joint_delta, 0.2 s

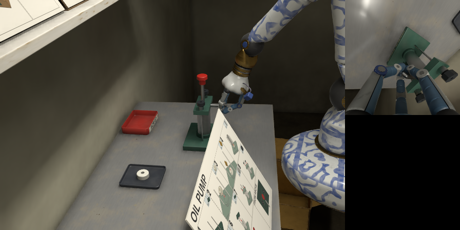R joints -2 4 -13 135 21 24 -39, 441 -36 124, 34 7 -94, 92 18 35, 0, tips 0 -1 143, -5 9 145, -9 -1 148. Torso joints 507. Base. Camera 117 1060 721, 38 -80 -47, -92 -40 -8

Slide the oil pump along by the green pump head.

R500494499503494501506504t500489502i512502502m496505500 B500500500
